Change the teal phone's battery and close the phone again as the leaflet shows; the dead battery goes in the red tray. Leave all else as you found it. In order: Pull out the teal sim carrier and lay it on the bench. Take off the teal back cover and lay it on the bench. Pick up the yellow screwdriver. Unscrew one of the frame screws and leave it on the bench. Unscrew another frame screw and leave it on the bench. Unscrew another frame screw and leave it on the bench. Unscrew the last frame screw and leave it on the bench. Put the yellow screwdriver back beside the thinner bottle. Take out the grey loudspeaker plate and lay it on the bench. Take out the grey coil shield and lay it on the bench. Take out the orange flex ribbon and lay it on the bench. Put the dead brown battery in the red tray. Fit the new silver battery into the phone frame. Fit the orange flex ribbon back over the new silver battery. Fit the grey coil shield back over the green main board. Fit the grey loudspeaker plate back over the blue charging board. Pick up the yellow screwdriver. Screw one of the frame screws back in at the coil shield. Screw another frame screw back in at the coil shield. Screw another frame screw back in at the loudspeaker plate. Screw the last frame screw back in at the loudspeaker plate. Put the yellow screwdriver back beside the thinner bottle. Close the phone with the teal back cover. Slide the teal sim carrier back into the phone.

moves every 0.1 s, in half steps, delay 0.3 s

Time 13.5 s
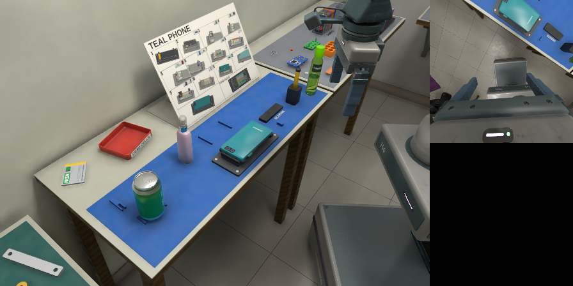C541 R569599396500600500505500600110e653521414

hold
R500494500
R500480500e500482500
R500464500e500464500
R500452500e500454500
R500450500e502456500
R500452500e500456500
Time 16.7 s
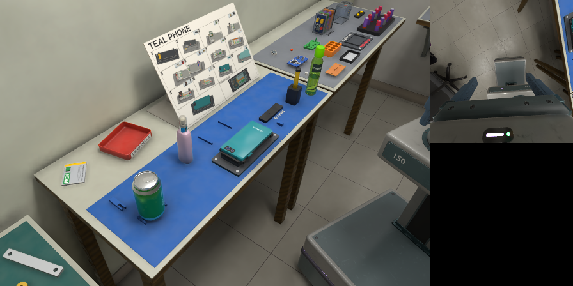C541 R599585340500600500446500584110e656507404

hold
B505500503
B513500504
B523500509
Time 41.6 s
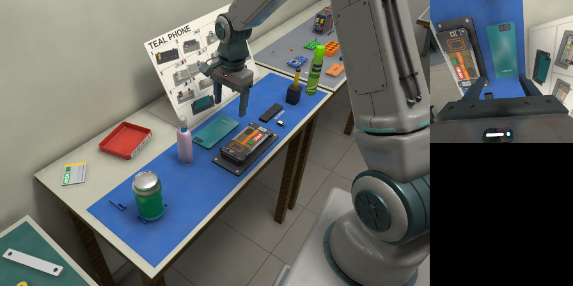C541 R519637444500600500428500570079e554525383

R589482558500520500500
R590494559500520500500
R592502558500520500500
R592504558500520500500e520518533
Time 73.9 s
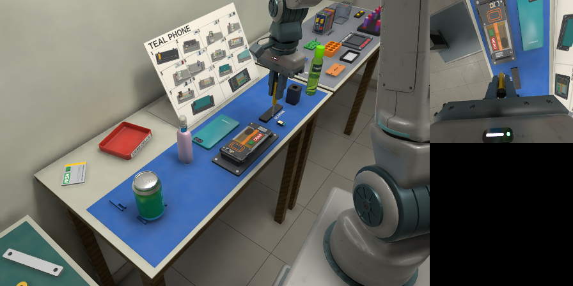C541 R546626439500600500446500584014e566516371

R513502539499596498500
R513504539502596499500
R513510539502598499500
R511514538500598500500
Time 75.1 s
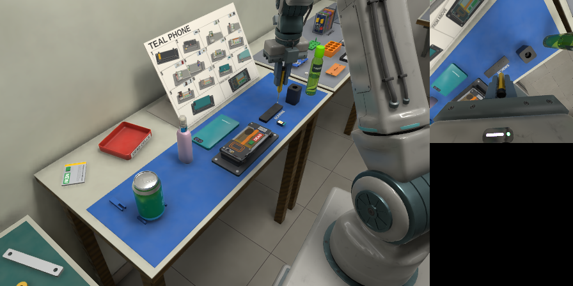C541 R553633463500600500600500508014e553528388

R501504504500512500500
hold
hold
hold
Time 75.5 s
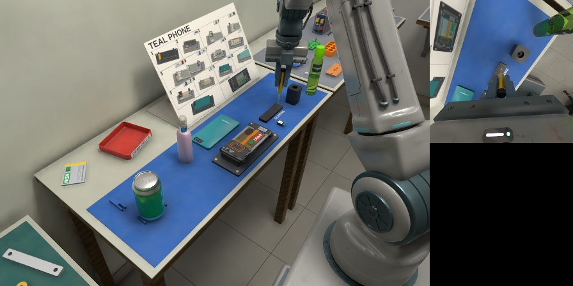C541 R554635466500600500599500488014e551531391

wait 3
R499504498
R497508497
R497510497
R499510498
R500508500
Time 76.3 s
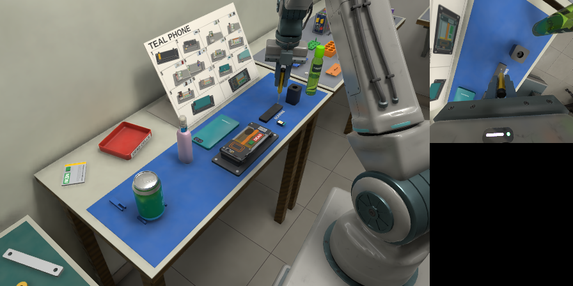C541 R554636466500600500599500487014e551531391

hold
R500502500
R500502500
hold
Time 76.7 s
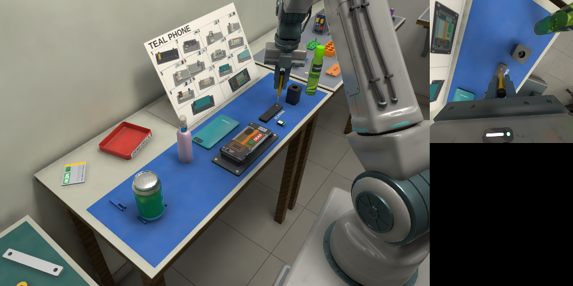C541 R554638465500600500599500487014e551532391

R502502499
R502504499
hold
R500502500
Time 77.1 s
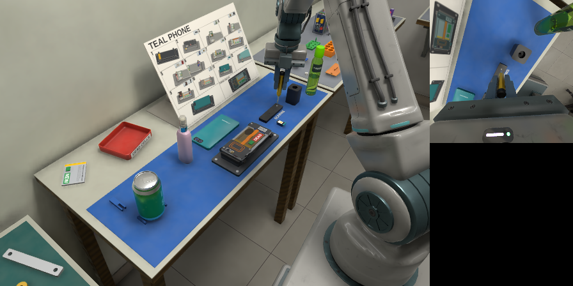C541 R554638466500600500599500487014e551532391

R500504500
hold
hold
R496502495508500493500
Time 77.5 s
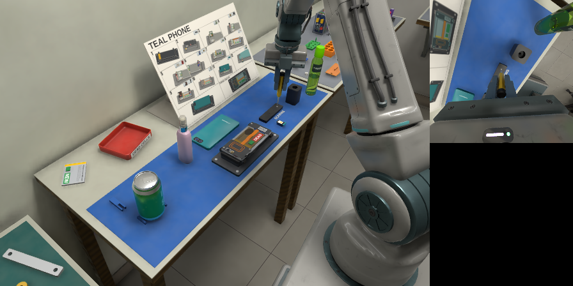C541 R554638465500600500599500487014e551532391

R492502491515500487500
R488502486524500479500
R488504486527500477500
R489506484529500478500
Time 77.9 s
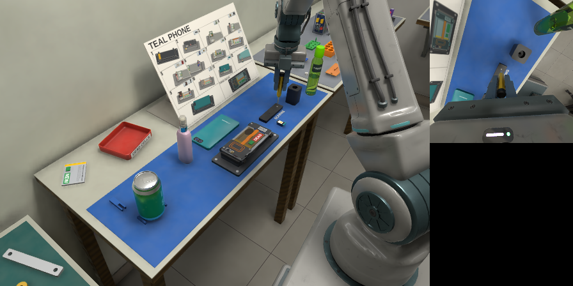C541 R553638465504600505599497487014e548530389

R490506485526500481500
R493506492515500487500
R498504501506500495500
R505502506
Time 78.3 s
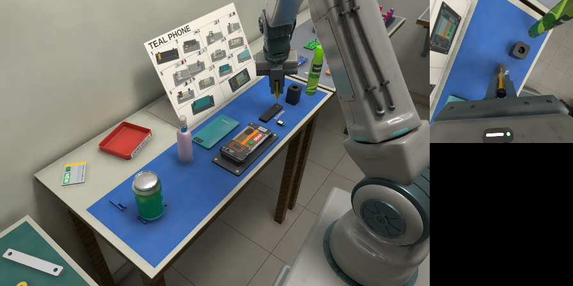C541 R551639462519595524598484485014e539528379

R505502506
R507502508
R506500510
R509494511498500501500
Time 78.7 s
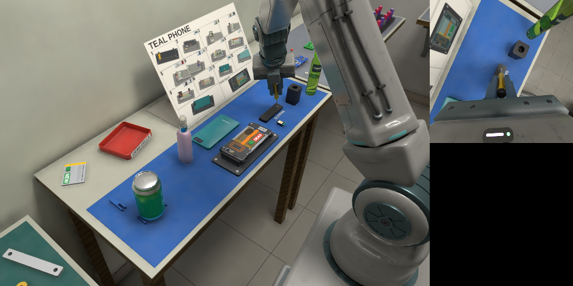C541 R551639461521594526597483485014e537528378

R509488511497500503500
R504488505495500504500
hold
hold
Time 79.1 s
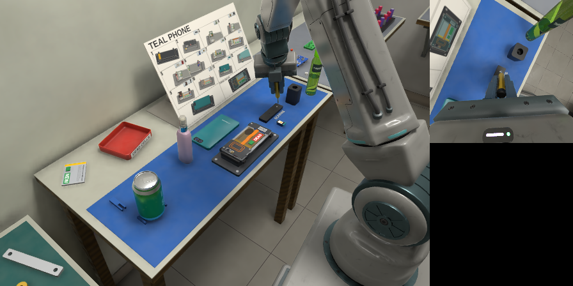C541 R552638463520595525597483485014e539528379

hold
R497496497501508502500
R495490494504518505500
R490480488508536509500
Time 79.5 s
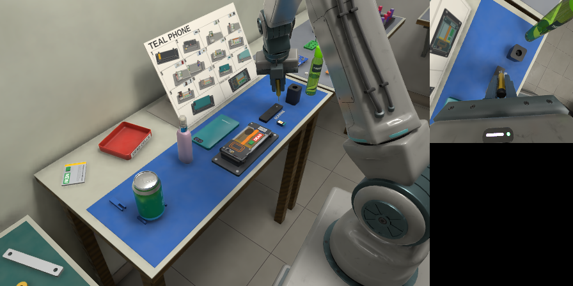C541 R552637463519595524598484485014e540528379

R486472480510552512500
R479470473510566518500
R478468469510574521500
R478472469508578522500
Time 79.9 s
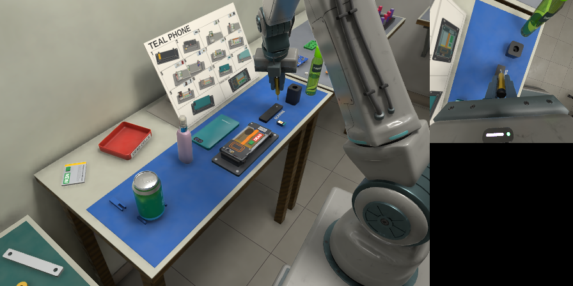C541 R550633460519595524590493457014e537527375

R477476467504580523500
R476484468500578524500
R477488470497576524500
R477496470493574522500e481506490
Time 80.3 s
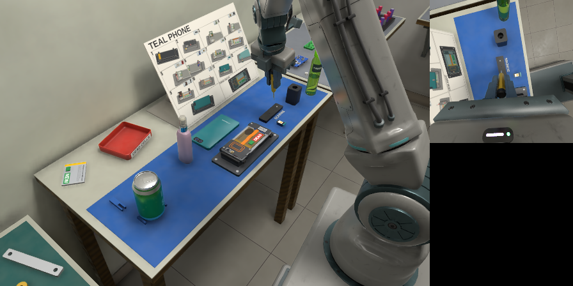C541 R545627454515597519554508416014e534525368

R476500468491574521500
R476502468490576519500
R477504467490578516500
R477506467492580512500
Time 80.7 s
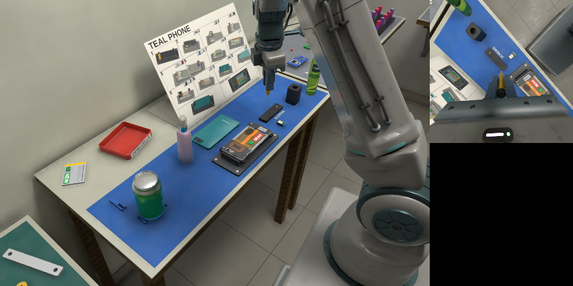C541 R541626448508599510509509401014e530526365

R477508467492582509500
R477510467494582505500
R480512470495578504500
R482510476498566501500
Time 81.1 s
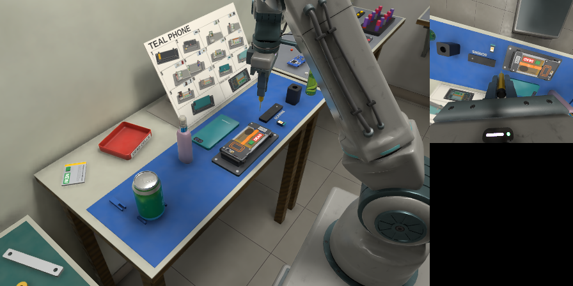C541 R536627441501600502453502412014e526528363

R487508482500552500500
R490506488499534498500
R493504492499520498500
R497500497500510500500
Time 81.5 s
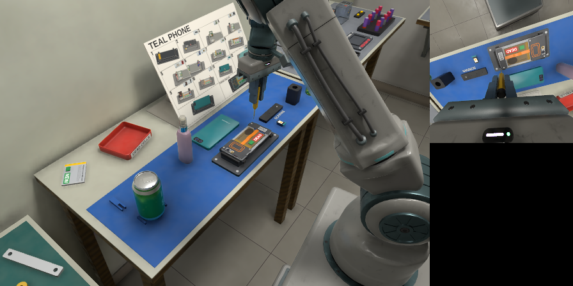C541 R533630436500600500418500443014e520530359

hold
R500500500
hold
hold
